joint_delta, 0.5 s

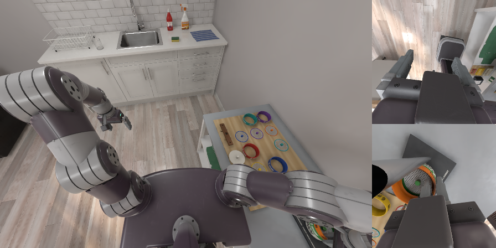R joints 115 44 12 96 -12 16 28, -146 -604 90, -14 -16 -98, -75 67 0, 15. L joints 23 17 11 110 0 41 -23, 388 330 232, 0 0 -100, 0 -100 0, 94. Torso joints 759. Base. Camera 10 -6 802, 55 -3 -83, -6 -100 0

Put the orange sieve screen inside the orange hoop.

R514434499554513512465500 B500500500
